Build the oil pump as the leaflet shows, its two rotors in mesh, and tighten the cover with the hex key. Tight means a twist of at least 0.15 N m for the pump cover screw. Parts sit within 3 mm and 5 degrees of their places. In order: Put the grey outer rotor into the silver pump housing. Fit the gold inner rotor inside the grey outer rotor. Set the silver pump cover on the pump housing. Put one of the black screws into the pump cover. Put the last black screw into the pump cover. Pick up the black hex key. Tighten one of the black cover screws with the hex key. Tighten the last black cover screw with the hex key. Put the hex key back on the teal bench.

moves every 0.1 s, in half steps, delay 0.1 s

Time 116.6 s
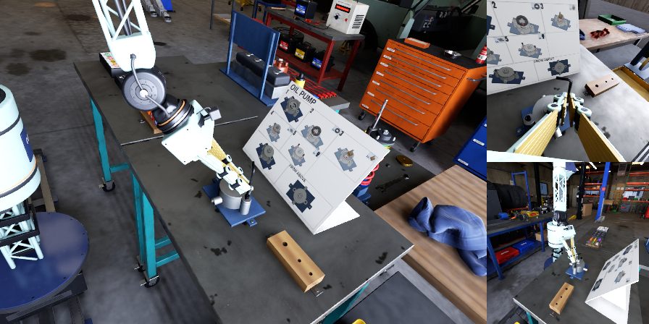C537 R519628397571571501500501400006e416459413

R500504508500534502500
R500504508500536502500
R501506510500536502500
R501506510498536502500
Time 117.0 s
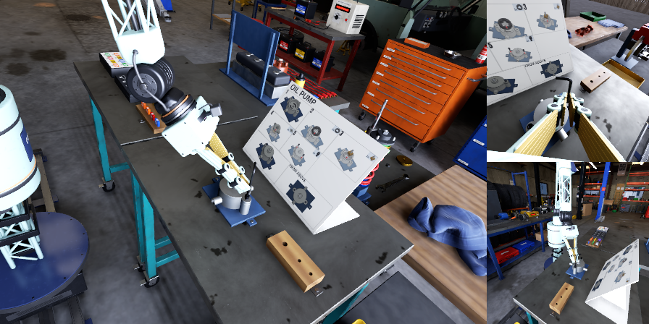C537 R519628398569571485477502403006e418458423

R500508508498530502500
hold
hold
R498508500502500502500
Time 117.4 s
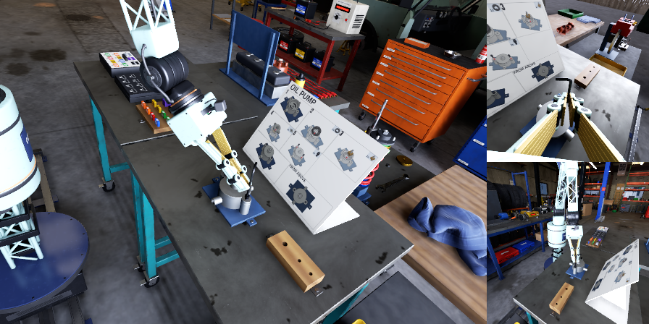C537 R520628399565571473461501408006e420459430

hold
R500506502500506504500
R502504504500518504500
R502504506500530502500
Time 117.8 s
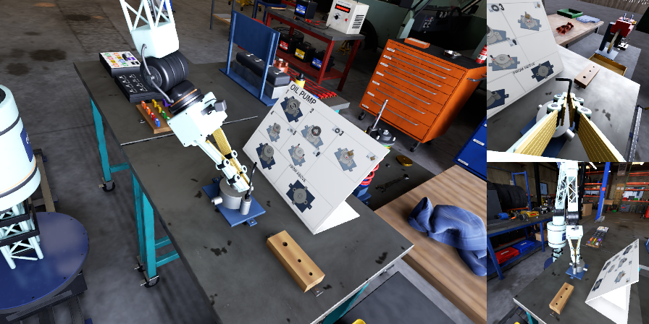C537 R520628399564572472459501409006e420459432

R502504508498536498500
R504502508498536500500
R504502508500536502500
R504502508500536500500
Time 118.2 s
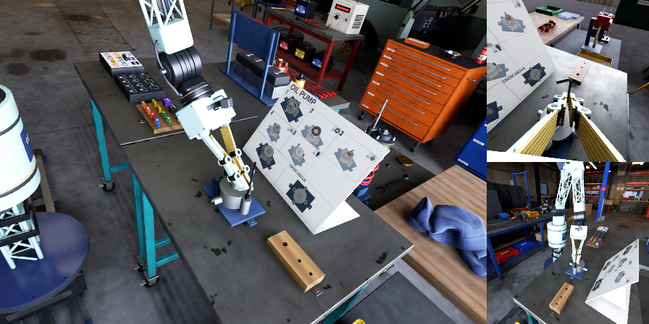C537 R521628401555572457438501422005e424461442

R504504508498538500500
R506504506498540500500
R504506506500534500500
hold
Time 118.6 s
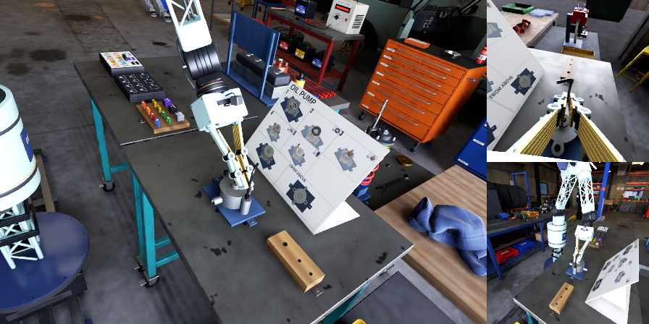C537 R522628402540572444418501442005e429465450

hold
hold
R500504500502506502500
R502502502502514502500
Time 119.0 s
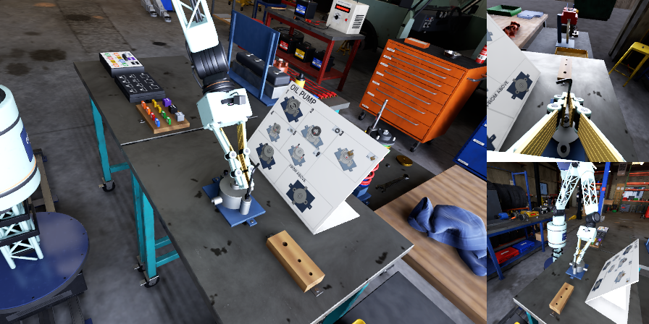C537 R522628402539571442416502446005e429466451

R504502504500520500500
R506502504500526500500
R506502502498528500500
R506502502500530500500
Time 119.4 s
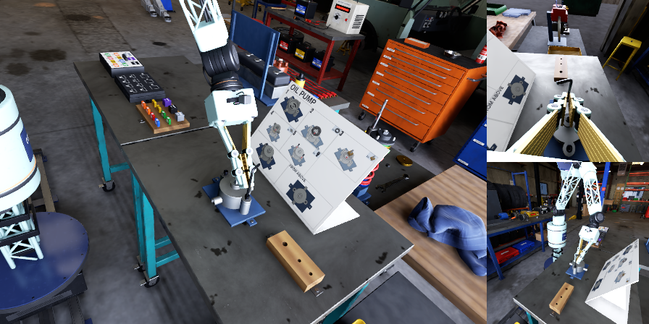C537 R523628403528572437408501460005e433470454

R506504502500530498500
R508504502498530498500
R508504502498528498500
R506506502500526500500
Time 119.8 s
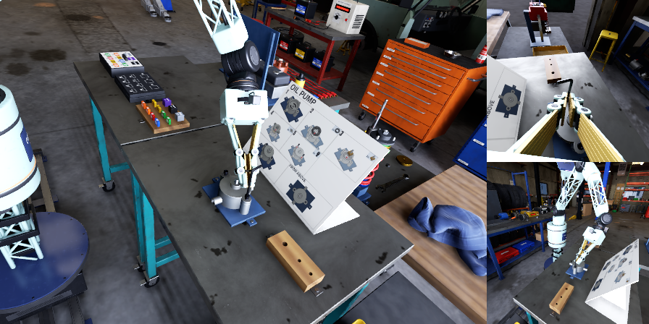C537 R524628403513572432402501482005e439477457

R504506500500518498500
R502506500500508498500
hold
hold
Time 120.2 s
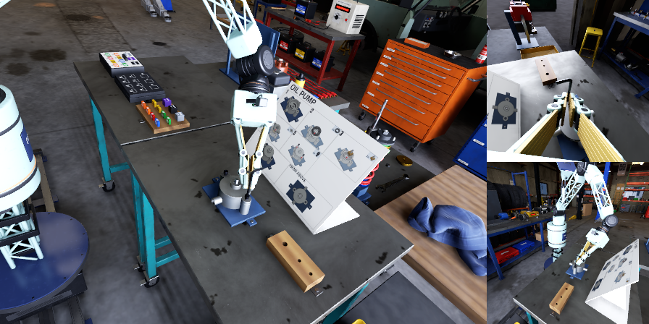C537 R525629403506572431400501493005e441480457

R500500500500500500522
hold
hold
hold
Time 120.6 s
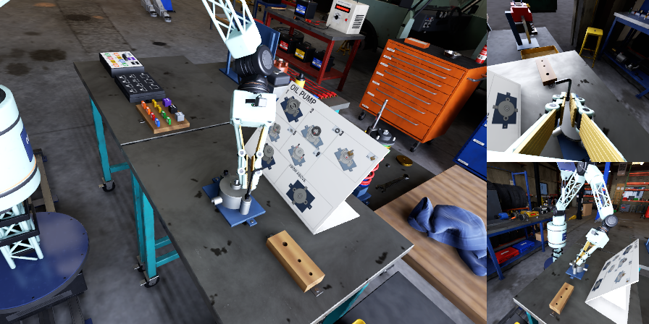C537 R525629403506572430400502493025e441480457

R500500502500500500505
R499496510
R499488522500500500515
R502472540500494500500
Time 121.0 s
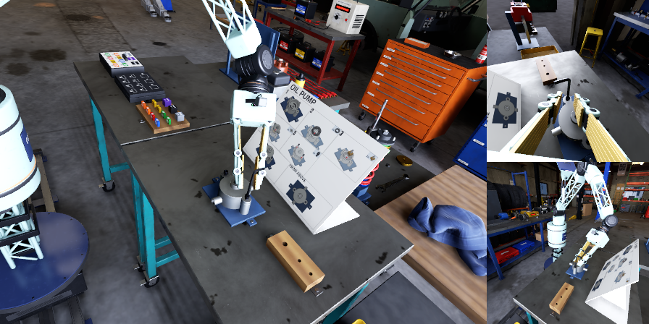C537 R524629404506572430400502493036e441480458

R509456550500486502524
R518442539498476502500
R529438521498470502519
R530446500498474502500
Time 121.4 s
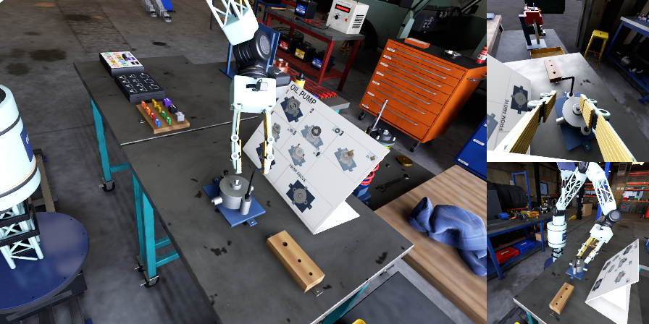C537 R527619413515571431402501480069e434472462

R529458488500480500500
R521476479500488500500
R513486475
R507496484
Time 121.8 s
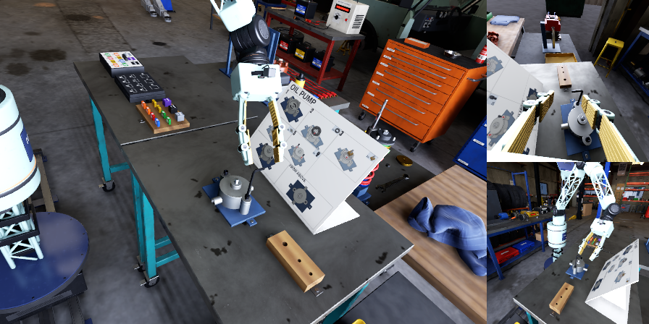C537 R532611410522571433405499468076e430468459

hold
hold
hold
R510500499
